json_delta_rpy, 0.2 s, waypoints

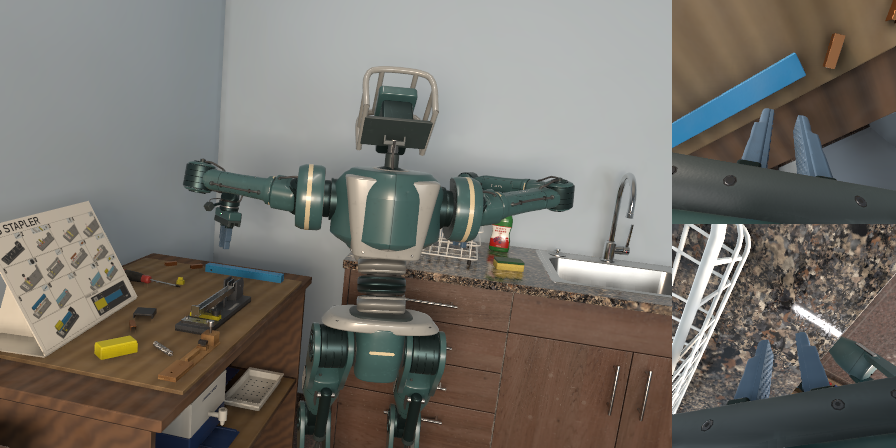R 356 -299 181, 0 0 -100, -86 -50 0, 25. L 409 492 99, -4 6 -100, 83 55 0, 22. Base. Camera -1540 207 577, 98 -4 -19, -3 -100 9

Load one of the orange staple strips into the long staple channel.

{"right": {"position": {"x": 0.1, "y": -0.1, "z": 0.0}}, "left": {"position": {"x": 3.9, "y": 56.6, "z": -8.0}, "rotation": {"roll": 1.5, "pitch": 0.4, "yaw": 0.5}}, "base": {"forward": -0.1, "left": 0.1, "turn_left": 0.0}}
